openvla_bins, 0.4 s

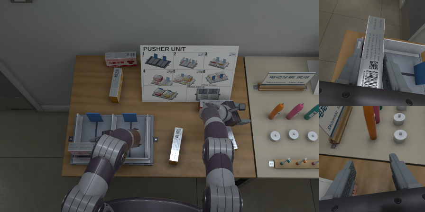R 358 35 1376, 75 4 66, 28 88 -37, 62. L -272 169 1329, -78 22 58, 2 -93 38, 39. Base. Camera 2254, 0 -38 -92

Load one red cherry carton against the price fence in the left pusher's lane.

128 128 128 128 128 128 167 132 144 158 129 119 131 94 128 128 128
